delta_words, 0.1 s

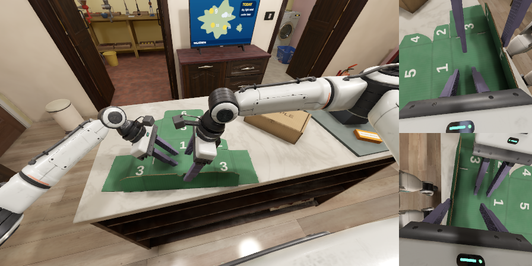R -38 427 267, -35 94 1, -4 -3 100, 91. L -99 472 323, 58 82 3, 4 1 -100, 39. Base. Head -14 46. Camera 1352, 0 72 70, 100 0 0

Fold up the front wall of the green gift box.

R down 13 away 16 tipaway 0 close 1 L right 1 down 7 near 2 tipaway 0 open 1 B500500500 E501500
